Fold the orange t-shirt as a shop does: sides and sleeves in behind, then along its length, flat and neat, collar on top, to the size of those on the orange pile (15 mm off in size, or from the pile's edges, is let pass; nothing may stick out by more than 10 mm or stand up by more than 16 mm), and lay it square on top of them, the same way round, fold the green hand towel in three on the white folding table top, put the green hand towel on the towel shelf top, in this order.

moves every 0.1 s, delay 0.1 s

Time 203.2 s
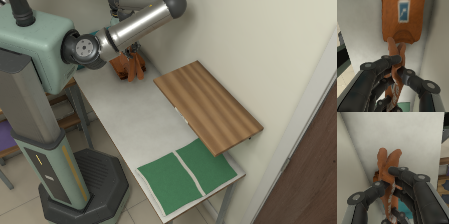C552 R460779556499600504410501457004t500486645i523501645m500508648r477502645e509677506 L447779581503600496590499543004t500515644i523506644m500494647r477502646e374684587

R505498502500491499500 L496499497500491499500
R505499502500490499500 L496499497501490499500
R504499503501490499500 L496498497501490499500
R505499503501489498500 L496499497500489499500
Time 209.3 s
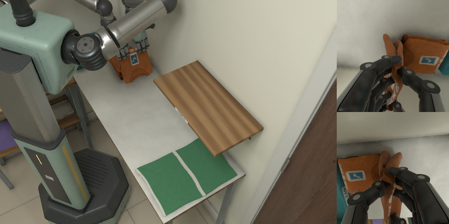C552 R471795583510599506551500414004t500487645i523500645m500508648r477501645e501686526 L446795569516598510449500586004t500515644i523506644m500493647r477502646e373700592

R490500514500500501500 L489500515
R490500514 L490501514
R490500514 L490501514
R491500513 L490501513
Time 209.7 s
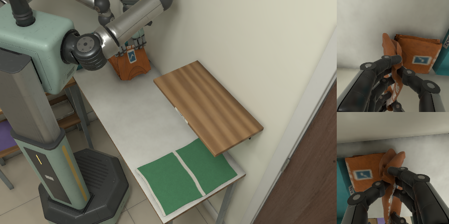C552 R467795590509599506551500414004t500487645i523500645m500508648r477501645e497687531 L443796575515598509449500586004t500515644i523506644m500493647r477502646e368700595

R492501512 L491501513
R492501511 L492501511e492497504
R493501509 L493501509
R495501507 L495501507
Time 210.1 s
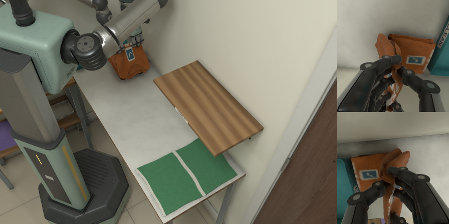C552 R464796596509599506551500414004t500487645i523500645m500508648r477501645e493688536 L439796581515598509449500586004t500515644i523506644m500493647r477502646e364700597

R497500504 L496501504
hold
hold
hold
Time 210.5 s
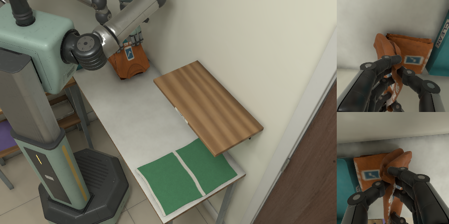C552 R463797597509599506551500414004t500487645i523500645m500508648r477501645e492689538 L438797583515598509449500586004t500515644i523506644m500493647r477502646e363699598

hold
hold
L499499499
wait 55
R496498499499500500500 L495498499499500501500
R493497498499501501500 L492497499499501501500
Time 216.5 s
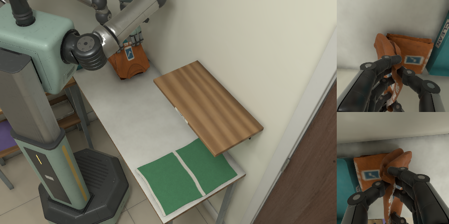C552 R463797597509599506551500414004t500487645i523500645m500508648r477501645e492689538 L439797583515598509449500586004t500515644i523506644m500493647r477502646e363699598

R492497500 L491497501500502501500
R494499502500501501500 L492499503
R495503504 L494503505500501501500
R495506505500502500500 L494507507500501500500
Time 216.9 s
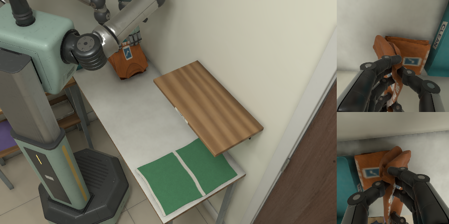C552 R461796597508600505550500413004t500487645i523500645m500508648r477501645e491689539 L436796583514599509450499587004t500515644i523506644m500493647r477502646e361699599

R494508507 L494508508
R494508508500501499500 L493508508500501499500
R494508508501500498500 L493508508
R494508508 L494508508501500498500
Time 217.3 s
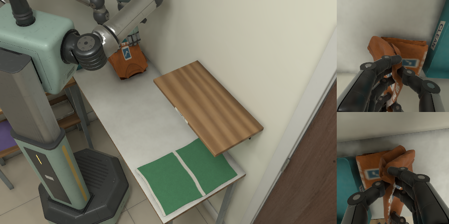C552 R459800601508600504548500412004t500487645i523500645m500508648r477501645e488691542 L434800587514599508452500587004t500515644i523506644m500493647r477502646e358701600

R495508508501500498500 L495508509501500498500
R496508509 L495509509
R496509509501501498500 L495509510501500498500
R496509509 L495509511
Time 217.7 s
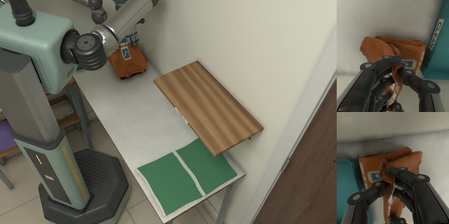C552 R457803604510599505548500412004t500487645i523500645m500508648r477501645e484694546 L432803590516598509452500588004t500515644i523506644m500493647r477502646e355703602

R496509510501500498500e484507512 L495509510501500497500
R496509510501500497500 L495509510501501497500
R495509509501500497500 L495509510500501497500
R496509509501500496500 L495509510501500497500
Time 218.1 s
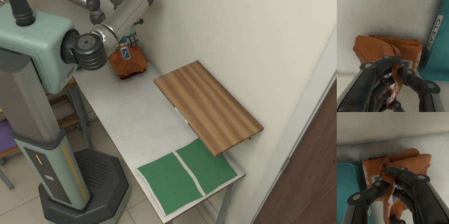C552 R455808609514599506548499412004t500487645i523500645m500508648r477501645e478697551 L431808596520598509453501588004t500515644i523506644m500493647r477502646e351706603

R497508510501501496500 L495509510501500496500
R497507509501501496500 L496508509501500496500
R497507509501500497500 L496508510501500497500
R497507509501500497500 L496507509501500497500
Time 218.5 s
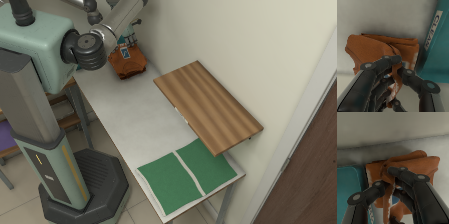C552 R454812614519598507547497412004t500487645i523500645m500508648r477501645e472700555 L429813601525596510453503588004t500515644i523506644m500493647r477502646e346709605

R497507508501500496500 L496506508501500496500
R498507507500500496500 L496506507500501496500
R498506507500500497500 L496506507500500497500
R497505506500501497500 L497505507500500497500
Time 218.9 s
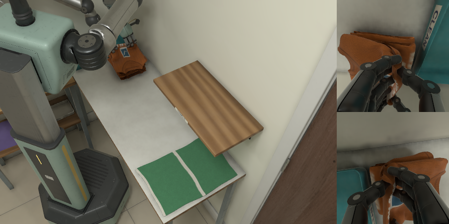C552 R453816618524597507547495412004t500487645i523500645m500508648r477501645e465704558 L428816605530595510454505589004t500515644i523506644m500493647r477502646e341712606

R498504505500501497500 L498504506500500497500
R498503505501500497500 L497503505500500497500
L498501502
hold
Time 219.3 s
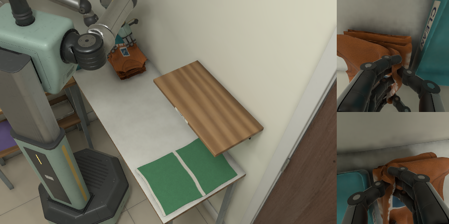C552 R452818621528596507546493411004t500487645i523500645m500508648r477501645e460707560 L427818608533594510454507589004t500515644i523506644m500493647r477502646e337714607

hold
hold
R499500501499500500500 L499500500
R497500502498500499500 L497500502499499499500
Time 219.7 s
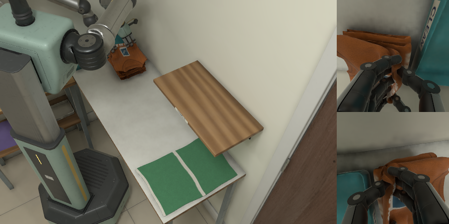C552 R452818621528596508546493411004t500487645i523500645m500508648r477501645e459707560 L427818608534594510454507589004t500515644i523506644m500493647r477502646e337715607

R496501503498499499500 L495501503498499499500
R495501504497499499500 L495501504497499499500
R496501504497499499500 L496501503497499499500
R496501504497499499500 L497500503497499499500
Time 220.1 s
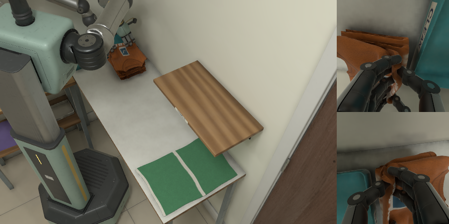C552 R450819623529596504547490412004t500487645i523500645m500508648r477501645e454709562 L426819609535594507454510588004t500515644i523506644m500493647r477502646e335715607

R496501503498499499500e483515504 L497500502497500499500
R496501502498499499500e484516503 L497501502498500499500
hold
hold
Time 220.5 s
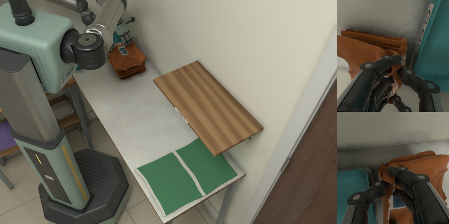C552 R449820625530595501548486413004t500487645i523500645m500508648r477501645e448713563 L425820611536593504453514587004t500515644i523506644m500493647r477502646e333716607

R501498499
hold
L500499499
hold
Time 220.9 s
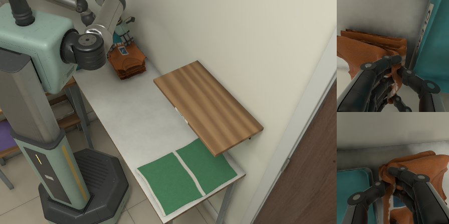C552 R449820625530595501548485413004t500487644i523500645m500508648r477501645e447714563 L425820611536593504453515587004t500515644i523506644m500493647r477502646e332716607

R501500498
R501500497 L501499499
R501499497
hold
hold
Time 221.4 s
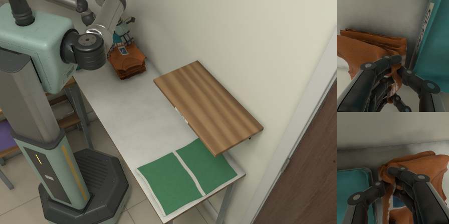C552 R449820625530595501548485413004t500487644i523500645m500508648r477501645e447714563 L425820611536593504453515587004t500515644i523506644m500493647r477502646e333716607

hold
Rt500509496i500502500m500492496r500499500 Lt500493497i500497501m500506497r500501498
Rt500496499i500515502m500505498r500513502 Lt500504499i500483503m500493499r500486501
R501498498t500482501i500527503m500518499r500524502 Lt500516501i500471503m500478500r500473501
Rt500477501i500530502m500523499r500528501 Lt500520501i500469502m500474500r500470501
Ri500521500m500521499 Lt500517501
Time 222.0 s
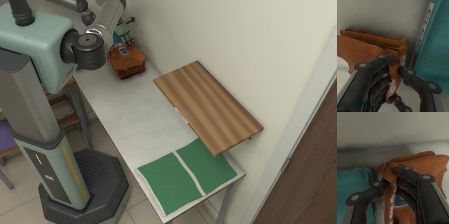C552 R449820625530595501548485413014t500483644i523513646m500514647r477512647e448713563 L425820611536593504453515587016t500519644i523492646m500486647r477490647e333716607

Ri500511499m500512499r500513499 Li500484500r500487499
Rm500505500
Rr500503500
hold
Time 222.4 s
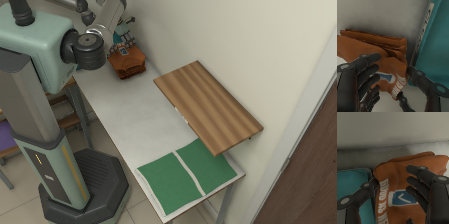C552 R449819625530595501548485413051t500465645i523533647m500534646r477533646e448713563 L425820611536593504453515587051t500535645i523468647m500466647r477468646e333716607

hold
L500498499
hold
R500498498 L499498499
L499498498e503497500
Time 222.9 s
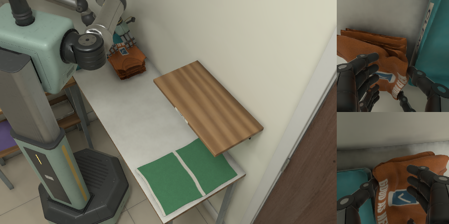C552 R449820625530595501548485413053t500464645i523534646m500534647r477534647e448713563 L425819611536593504453515587052t500536645i523466647m500466647r477467646e333716607

R500498498
R500498498 L500498499
hold
R500498499 L500498499
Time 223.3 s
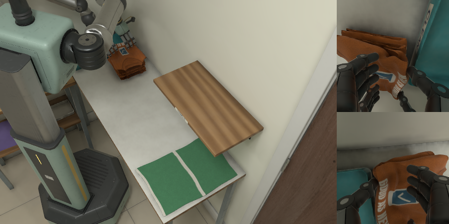C552 R449819625530595501548485413053t500464645i523534646m500534647r477534647e448713563 L425819611536593504453515587052t500536645i523466647m500466647r477467646e333715607

R500498499 L500498499
R500498498 L500498499
R500498498 L500498499
R500498498 L500498499
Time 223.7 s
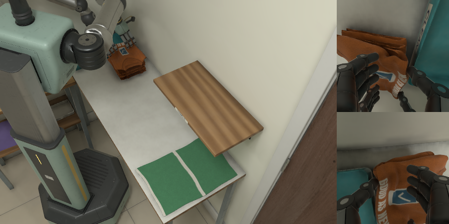C552 R449819625530595501548485413053t500464645i523534646m500534647r477534647e448713563 L424819611536593504453515587052t500536645i523466647m500466647r477467646e333715607

hold
R500498498
hold
hold
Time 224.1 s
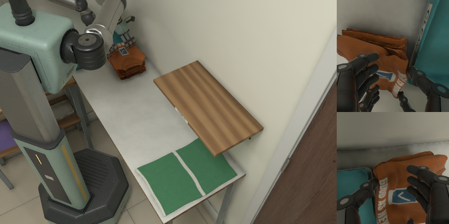C552 R449818625530595501548485413053t500464645i523534646m500534647r477534647e448713563 L424819611536593504453515587052t500536645i523466647m500466647r477467646e332715607

hold
R499494500 L498493500
R498488501501500501500 L497487501501499501500
R497483500 L497483500
R499480498502500502500 L498480498501500502500
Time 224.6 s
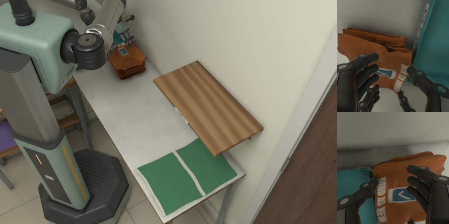C552 R448816626530595501548486413053t500464645i523534646m500534647r477534647e448711563 L424816612536593505453514587052t500536645i523466647m500466647r477467646e332713607

R500477495502500503500 L500477496502500503500
R503475493502500504500 L501476493503499505500
R504478491502499505500 L503478491503499506500
R505482489502499506500 L504482488502499505500
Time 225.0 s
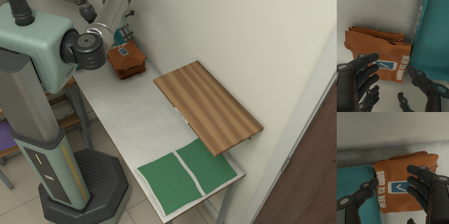C552 R448807625526596504548490413053t500464645i523534646m500534647r477534647e456703561 L423807611532595508451509587052t500536645i523466647m500466647r477466646e333707607

R506486486502499506500 L506486485501499505500e521486496
R507489484501499505500 L508489483500499505500e524488495
R509491481500499505500 L509491480500499505500e523494495
R509493481500499504500 L509493479500499505500e524496494
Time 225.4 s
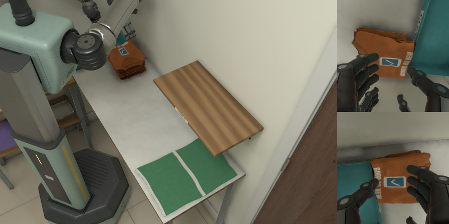C552 R450801620518598507550497414053t500464645i523534646m500534647r477534647e469697556 L425801605524596510450504586052t500536645i523466647m500466647r477466646e340701606

R509496481500499504500 L509496480500499504500
R507498483500500503500 L508498483500499503500
R504498490500500502500 L505498490
hold
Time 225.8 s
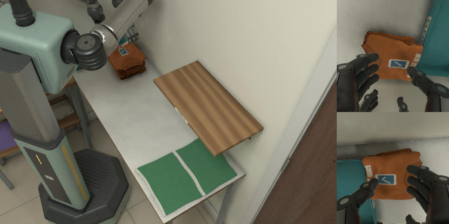C552 R454799612513599508551500414053t500464645i523534646m500534647r477534647e480695549 L429799597518598511448500586052t500536645i523466647m500466647r477466646e349699603

hold
hold
hold
hold
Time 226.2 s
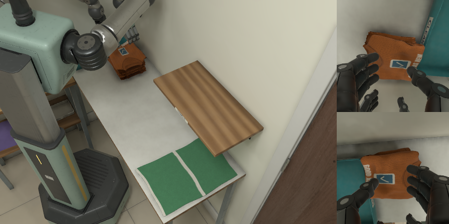C552 R454799612512599507552500414053t500464645i523534646m500534647r477534647e481695549 L429799597518598511448500586052t500536645i523466647m500466647r477466646e350699603

R502499496500502500500t500504500i500497500m500496500r500496500 L498500497502503500500t500497500i500504500m500504500r500503500
R503498493500504500500t500507500i500493500m500493500r500493500 L497501496503506500500t500495500i500505500m500506500r500505500
R503498491500505501500t500510500i500490500m500490500r500490500 L496501495503507499500i500505500
R504498491500506501500t500511500i500490500m500490500r500495500 L496500495503508499500t500495500i500505500m500506500r500504500
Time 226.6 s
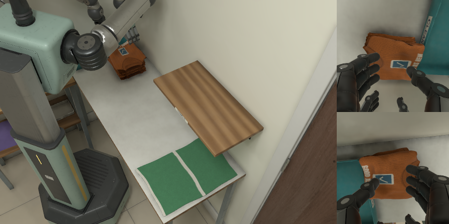C552 R455799610512599507549500413047t500467645i523531647m500531647r477531647e482694548 L429799596518598512452498588048t500534645i523469647m500468647r477469646e350699603

R504498490500506501500t500506500i500495500m500495500r500495500 L496500495503509499500t500499500i500501500m500501500r500500501
R505498489501506501500t500502500i500499500m500499500r500499500 L496501495504510499500t500495499i500503499m500503499r500502500
R505498488501507501500t500505498i500498499m500497499r500495499 L496502495504510499500t500499500i500502500m500501500r500501500
R504498487500508501500t500502500i500499500m500498500r500498500 L496502495504511499500t500498500m500502500
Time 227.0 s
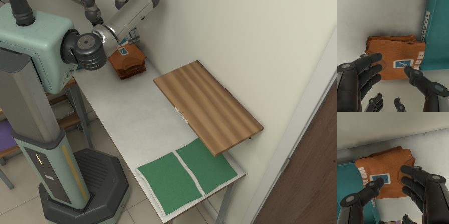C552 R457798606511599507541502409031t500475645i523523646m500523647r477524647e486695545 L427800594522597514464495593040t500530645i523472647m500473647r477471647e348698604

R503498487500508501500t500502499m500499500r500499500 L496503495505511499500t500494498i500503499m500504499r500504499
R504499487500508501500t500506498i500497499m500497499r500498499 L496503494505512499500t500499500i500501500m500501500r500501500
R504499486500508501500t500500501i500501500m500499500r500499500 L497503494505512499500m500499500r500501500
R504499486501508501500t500503500i500499500m500498500r500498500 L497503495505513499500
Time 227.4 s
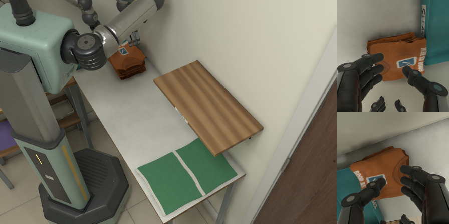C552 R459798601510599506530502404025t500479644i523521646m500521646r477522646e490695541 L426801592526595516481489597033t500526644i523475646m500476646r477474646e346698604

R504499485501510501500t500497501i500500501m500501501r500500501 L498504495506513500500i500499500
R503499485500512502500 L499504495506513500500e503498499
R502499485500513502500 L500505495507513500500
R502500485500514501500 L500506495507513500500
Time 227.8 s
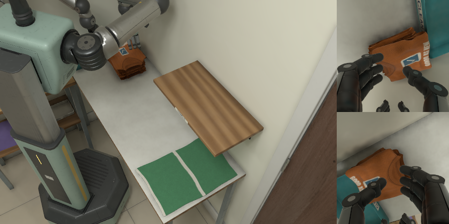C552 R461798595509599505515504401025t500478645i523521647m500521647r477521647e495696537 L426803591529594519500481598036t500528645i523474646m500474646r477474646e346698604

R501500484501515501500e506499493 L499507494508513500500
R500500484501515501500e505494493 L500506495508513500500
R499499483500515502500e504493494 L500507495508514500500
R498500483500515502500e505498494 L500507494507514500500
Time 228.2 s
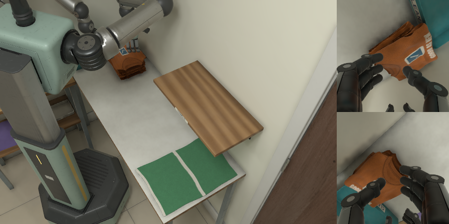C552 R462798588508600504493505400026t500477645i523521647m500521647r477521647e498695533 L426806589534591523519469593036t500528645i523474646m500474646r477474646e348698604

R498500484501514501500 L500508495507513500500
R498501484500514501500 L501509495508513500500
R498500484500515502500 L501509495508513500500
R498500484500515502500 L500508496508513500500
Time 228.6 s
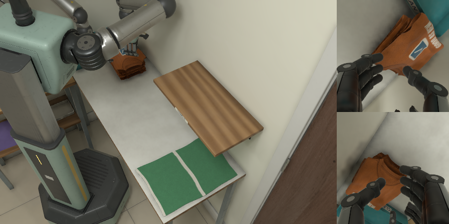C552 R461798581507600503471505405026t500477645i523521647m500521647r477521647e501695530 L427810587539589526538460583036t500528645i523474646m500474646r477474646e350700603

R497501483501514501500 L500508496508513500500
R497501484501514501500 L500508496507513500500
R497500485500514501500 L500509496506512500500e498510502
R498500486500513502500 L500510497506510501500e495518503
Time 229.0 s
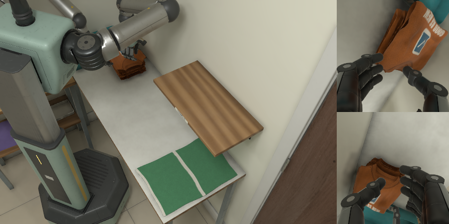C552 R461799575505600503450505413026t500477645i523521647m500521647r477521647e504696525 L428814585544586527553451569036t500528645i523474646m500474646r477474646e351702603

R497501486500513502500e503502494 L500509498505508501500e494517502
R497501486499513501500 L501509498505507501500e497516502
R497501487499512501500 L502509498505506500500e498515501
R497502486499512502500 L501510498504505500500e498514501
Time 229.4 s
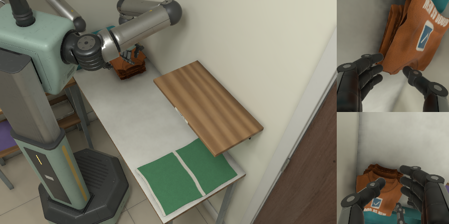C552 R460799569504600502436504424026t500477645i523521647m500521647r477521647e507697522 L428818584546584528561447559036t500528645i523474646m500474646r477474646e350708604

R497501488500511501500 L501508499504505501500e498512501
R497502488500510501500 L502508499504505501500e499513499
R497502490500509501500 L502508499503505500500e497512500
R497502490499509501500 L501508499503505500500e497512499
